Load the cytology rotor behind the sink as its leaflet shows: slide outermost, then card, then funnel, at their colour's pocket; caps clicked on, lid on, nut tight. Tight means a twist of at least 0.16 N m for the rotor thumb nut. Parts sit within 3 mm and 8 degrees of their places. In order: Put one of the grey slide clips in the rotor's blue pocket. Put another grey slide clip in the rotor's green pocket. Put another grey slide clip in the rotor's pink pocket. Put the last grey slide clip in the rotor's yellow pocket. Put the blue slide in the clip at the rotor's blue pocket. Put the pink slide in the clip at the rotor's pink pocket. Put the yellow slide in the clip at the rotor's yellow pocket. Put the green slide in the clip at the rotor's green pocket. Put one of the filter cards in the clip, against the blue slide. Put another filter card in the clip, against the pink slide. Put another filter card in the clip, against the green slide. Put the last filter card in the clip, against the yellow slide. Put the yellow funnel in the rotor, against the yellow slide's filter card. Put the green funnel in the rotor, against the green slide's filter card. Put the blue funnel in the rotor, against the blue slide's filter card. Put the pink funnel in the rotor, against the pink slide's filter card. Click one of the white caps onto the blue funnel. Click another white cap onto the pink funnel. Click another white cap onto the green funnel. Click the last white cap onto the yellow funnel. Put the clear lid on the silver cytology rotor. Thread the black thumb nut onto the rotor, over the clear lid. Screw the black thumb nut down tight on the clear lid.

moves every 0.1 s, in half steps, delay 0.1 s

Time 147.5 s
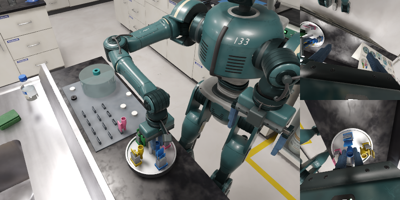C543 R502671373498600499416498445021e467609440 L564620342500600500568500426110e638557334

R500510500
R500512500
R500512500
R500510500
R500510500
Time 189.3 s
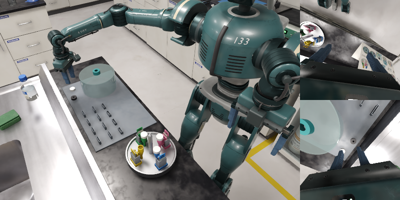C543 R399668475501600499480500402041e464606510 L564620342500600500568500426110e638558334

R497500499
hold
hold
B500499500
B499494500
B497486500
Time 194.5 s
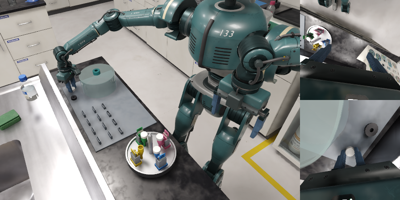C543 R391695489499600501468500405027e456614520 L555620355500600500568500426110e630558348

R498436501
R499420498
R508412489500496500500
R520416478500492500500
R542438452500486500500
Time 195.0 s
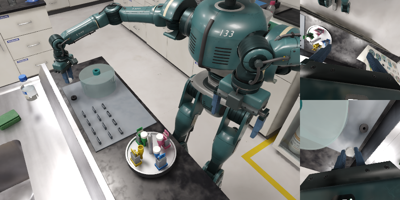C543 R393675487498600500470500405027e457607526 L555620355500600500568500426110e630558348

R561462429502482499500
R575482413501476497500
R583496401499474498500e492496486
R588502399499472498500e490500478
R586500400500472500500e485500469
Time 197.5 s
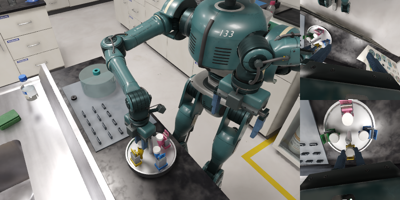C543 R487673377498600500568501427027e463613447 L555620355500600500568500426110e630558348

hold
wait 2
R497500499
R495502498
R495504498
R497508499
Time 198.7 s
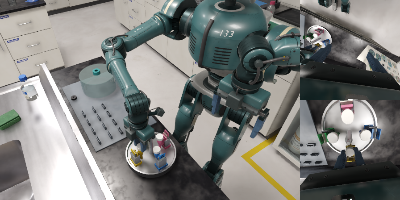C543 R486675376498600500568501426027e464614447 L556620355500600500568500426110e630558348

R500510500
R500510500498500501500
hold
hold
hold
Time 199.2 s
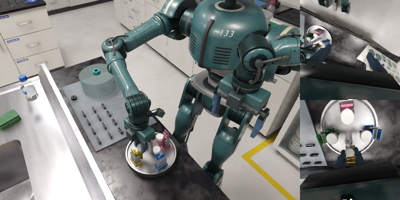C543 R486676376498600499568501427027e464615448 L556620355500600500568500426110e630558348

R500500500
hold
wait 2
R499502498500500500514
R499502498500500500510
hold
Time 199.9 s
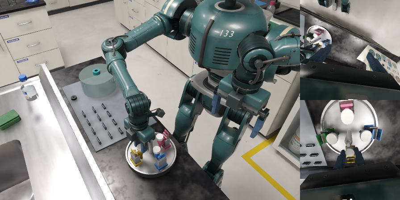C543 R486677376498600499568501426037e464615448 L556620355500600500568500426110e630558348

hold
R500494500
R500480500
R497462506500500500517
R487442526501506502500
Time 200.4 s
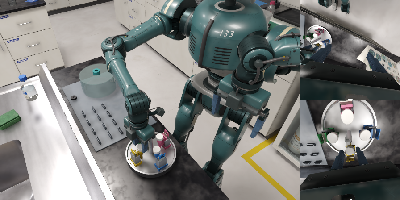C543 R486672377498600499568501427041e463613448 L556620355500600500568500426110e630558348

R473436550500514500500
R458456581500522500500
R446484605502528499500
R442496617502530499500
R441500620501530497500
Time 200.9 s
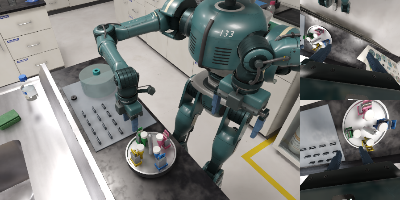C543 R474663400498600499551500414054e452608471 L555620355500600500568500426110e630558348

R439502621499532498500
R440502623502532499500
R440502623502532499500
R439502621502532499500
R439502621502532499500
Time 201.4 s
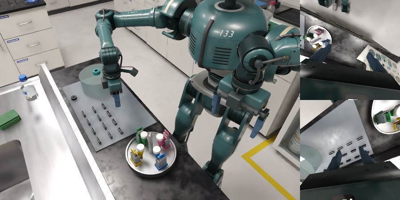C543 R457663433498600499523499403054e451607509 L555620355500600500568500426110e630558348

R439502621502532499500
R439500621502532499500
R440500618502532499500
R439500621502532499500
R440500618500530500500
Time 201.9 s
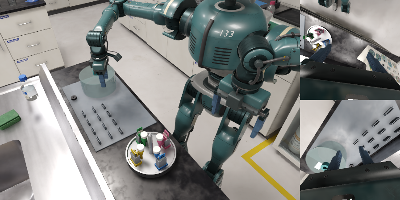C543 R440663467499600500492500400054e465603538 L556620355500600500568500426110e630558348

R442502614500530500500
R446502608502528499500
R457508583502522499500
R471514555500516500500
R485516527
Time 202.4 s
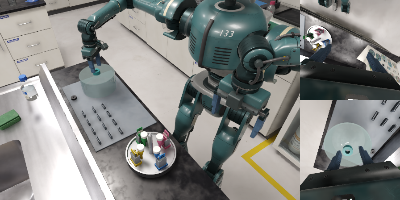C543 R428665493500600499469500405054e476600550 L555620355500600500568500426110e630558348

R496512509
hold
R500502500
hold
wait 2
R502506499501500502500
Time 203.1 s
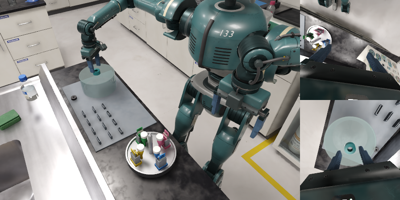C543 R427666494500600500469500405054e476599550 L555620355500600500568500426110e630558348

R502514499
R500522500501500502500
R497526499
R500522500
R500514500
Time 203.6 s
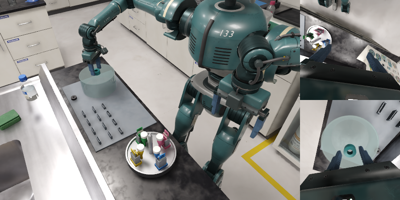C543 R427672494499600500469500405054e475600549 L555620355500600500568500426110e630558348

R500506500
R500502500
hold
R500500500500500500460
R500500500500500500460
R500500500500500500460
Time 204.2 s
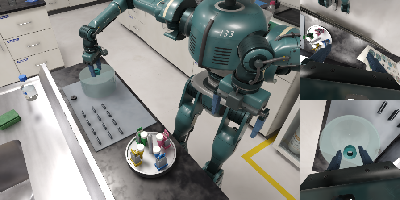C543 R427673494499600500469500405044e475600549 L556620355500600500568500426110e630558348

R500500500500500500461
hold
hold
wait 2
R503480494500498500500
R509458483500496500500
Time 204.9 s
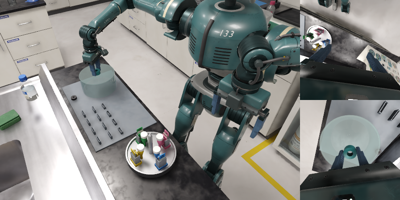C543 R427671493499600500469500405037e475600549 L555620355500600500568500426110e630558348

R523432460500488500500
R538416437500480500500
R550412417500474500500
R558422406500470500500
R560452402500470500500
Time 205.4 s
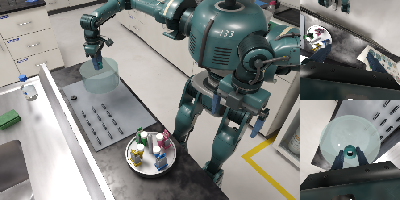C543 R439651475499600500488500401037e469601543 L555620355500600500568500426110e630558348

R560482402500470500500e449502437 Le500500500
R558496403500470500500
R559496401500470500500
R562500401499468498500
R560498402499468498500
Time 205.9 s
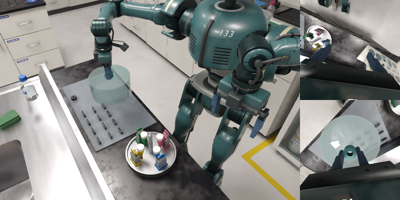C543 R455648448498600500518501402037e455602522 L555620355500600500568500426110e630558348

R559494405499470498500
R558484403498470501500e473492389
R560462402498470501500e480480385
R560444402500470500500e490476380
R560442402499470498500e502474380
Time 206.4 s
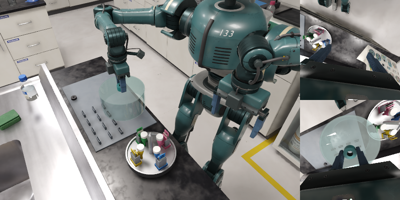C543 R472641421499600500545501411037e449600490 L555620355500600500567500426110e630557347

R560448402497468499500e513470383
R560468402498470501500e523466389
R558486403498470501500e530462398
R558496406500470500500e536476404
R554500413500472500500e540490411
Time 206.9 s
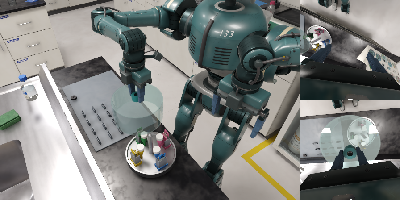C543 R488634394499600500569501428037e456591460 L555620355500600500568500426110e630557348

R543508430497478499500e534502433
R528516452497486499500e524506457
R512532477
R503544494500498500500
R500538500
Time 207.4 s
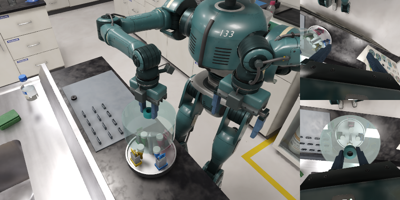C543 R496640382499600499578500437037e462594449 L555620355500600500568500426110e630558348

R500522500
R500508500
hold
hold
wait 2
R500506500
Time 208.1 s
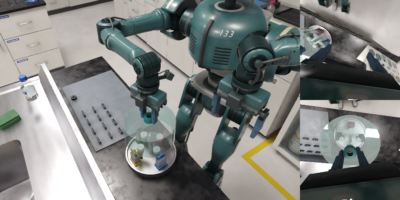C543 R496644382499600499578500437037e461596449 L555620355500600500568500426110e630558348

R499516498
R501532497
R502546499
R501552502
R500548500
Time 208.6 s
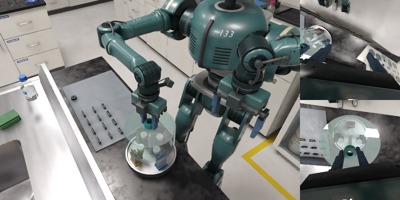C543 R496654382499600499578500437037e461601449 L555620355500600500568500426110e630558348

R500534500
R500518500
hold
hold
hold
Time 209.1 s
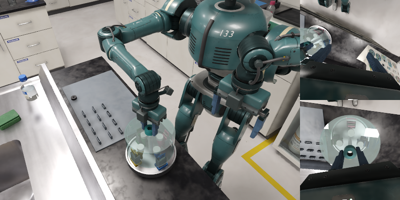C543 R496659382499600499578500437037e461604449 L555620355500600500568500426110e630558348

R500498500
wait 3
R502500499499500498500
R502504499
R500506500
R500508500
R500508500
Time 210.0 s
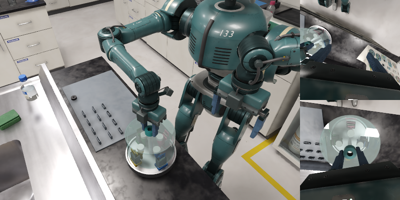C543 R496661382500600499578500437037e461605449 L555620355500600500568500426110e630558348

R500506500
R500506500
R500506500
R500508500
R500508500
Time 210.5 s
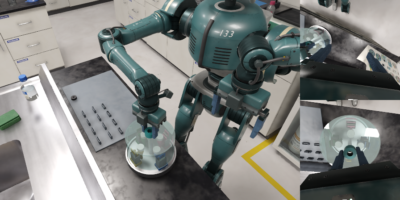C543 R496663382500600499578500437037e461606449 L555620355500600500568500426110e630558348

R501508502
R501508502
R500510500
R499510498
R500510500
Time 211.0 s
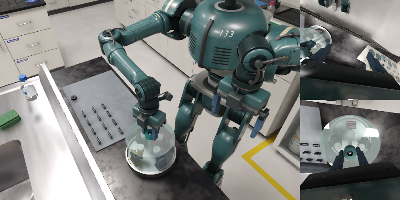C543 R496666382500600499578500437037e461607449 L555620355500600500568500426110e630558348

R500510500
R500510500
R500508500
R500506500
hold
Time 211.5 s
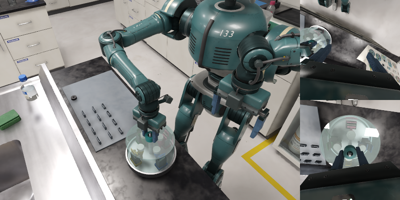C543 R496669382500600499578500437037e462609449 L555620355500600500568500426110e630558348

hold
hold
R500500500500500500514
R500500500500500500513
hold
hold
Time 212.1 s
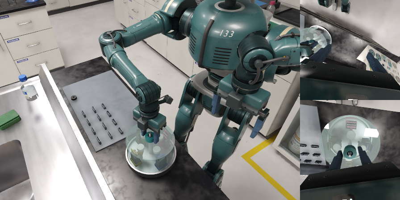C543 R496669382499600499578500437050e462609449 L556620355500600500568500426110e630558348

R500488500
R500464500
R497448504
R491448509500502500500
R472462524500508500491
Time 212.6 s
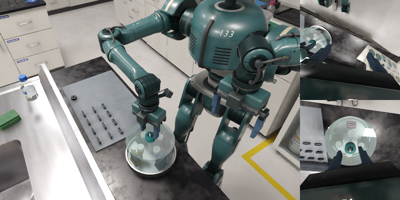C543 R495659383499600499577500436050e461604450 L556620355500600500568500426110e630558348

R446482546500514500500
R423496568500518500500
R409500583502522499500
R403502588502526499500
R401502589500526500500
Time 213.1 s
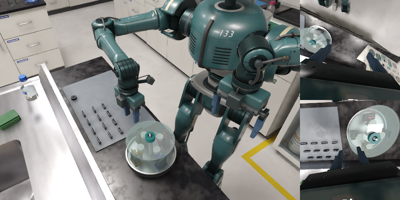C543 R474657402499600499564500423041e451603473 L555620355500600500568500426110e630558348

R399502590500526500500
R399500590502524499500
R401508589502524499500
R401522589502526499500e508502589
R401540589501526502500e512504580
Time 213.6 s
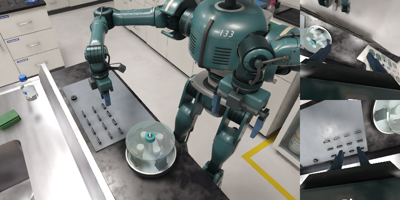C543 R446659427500600499544499410041e450604502 L556620355500600500568500426110e630557348

R400558588501526502500e515510567
R398570589500526500500
R398572589500526500500
R401572589500526500500
R401572589501526502500
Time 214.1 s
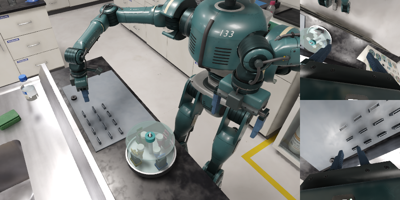C543 R418678452501600499520499402041e453608516 L555620355500600500568500426110e630558348

R406564582501522502500
R416552572500520500500
R438536553500516500500
R465516528501510502500
R485502510
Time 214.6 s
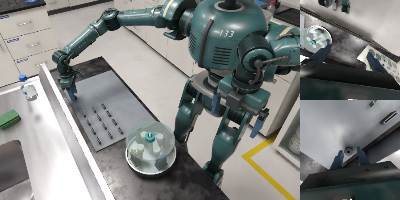C543 R399690470501600500503500400041e454613515 L555620355500600500568500426110e630558348

R494500501
hold
hold
hold
hold
R500504500499500503500
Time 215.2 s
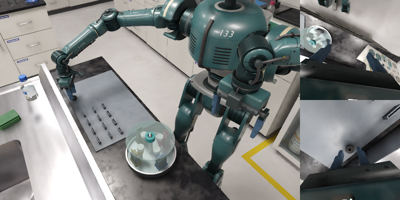C543 R398690470500600500503500400041e453613515 L556620355500600500568500426110e630558348

R500512500
R501520502501500502500
R500522500
R500518500
R500512500
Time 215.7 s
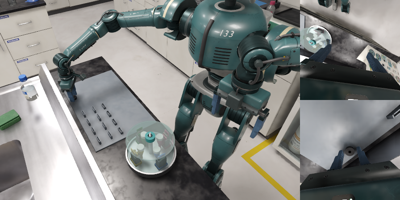C543 R398695470498600500503501400041e454614514 L555620355500600500568500426110e630558348

R500506500
hold
hold
R500500500500500500460
hold
hold
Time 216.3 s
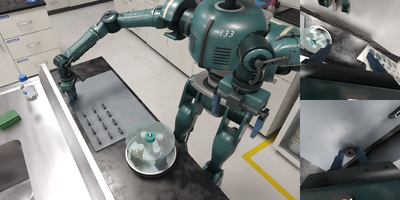C543 R398695470498600500503500400034e454615514 L556620355500600500568500426110e630558348

hold
hold
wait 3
R506482494500498500500
R516460487500492500500
R537436468500482500500e502468520
